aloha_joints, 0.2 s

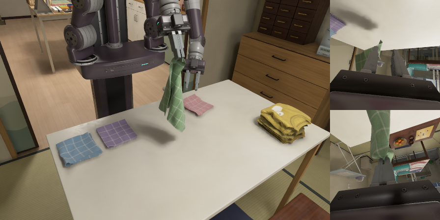R joints -34 23 -14 107 141 -42 -113, 511 3 1171, 60 -10 -80, 15 99 -1, 2. L joints 24 -11 65 109 97 41 -157, 389 178 956, 53 -48 -70, 67 75 0, 32. Torso joints 718. Base. Camera 1063 -414 1420, -69 47 -56, 54 84 4
[0.422, -0.193, 1.139, 1.904, 1.690, 0.717, -2.732, 0.34, -0.593, 0.407, -0.242, 1.863, 2.467, -0.726, -1.971, 0.02, 0.718, 0.000, 0.000, 0.000]

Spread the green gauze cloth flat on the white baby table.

[0.423, -0.193, 1.139, 1.904, 1.689, 0.717, -2.732, 0.34, -0.605, 0.423, -0.244, 1.840, 2.453, -0.769, -1.914, 0.00, 0.718, 0.000, 0.000, 0.000]
